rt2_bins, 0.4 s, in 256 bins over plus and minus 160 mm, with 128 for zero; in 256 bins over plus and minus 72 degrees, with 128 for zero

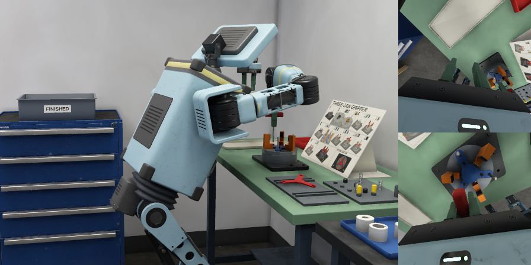R 438 75 175, 0 0 -100, -43 -90 0, 17. L 455 359 307, 0 0 -100, 49 -87 0, 38. Base. Camera -628 -1768 487, 36 92 -17, 93 -36 1

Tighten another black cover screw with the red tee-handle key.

0 129 128 128 128 128 211 237 128 128 128 128 128 128 166 128 128 128
